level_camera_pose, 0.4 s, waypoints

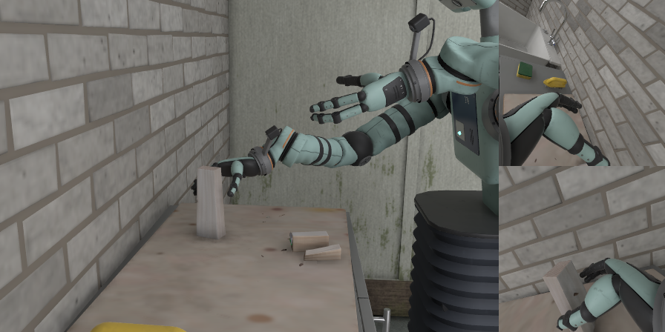R -74 300 1044, -40 45 -80, -89 1 45, 70, tips 13 -2 105, 18 80 106, 3 80 106. L 126 87 840, -81 10 58, 50 -42 76, 81, tips 13 10 103, 18 -89 104, 3 -89 105. Camera 411, 0 23 97, 100 0 0
R481575511460545420411501545070t500500500i500500500m500500500 L532522460419510558550458576081t500500500i500500500m500500500

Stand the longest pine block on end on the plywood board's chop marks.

R491567526460545420411501545069t500501500m500501500 L532522460419510558550459576081
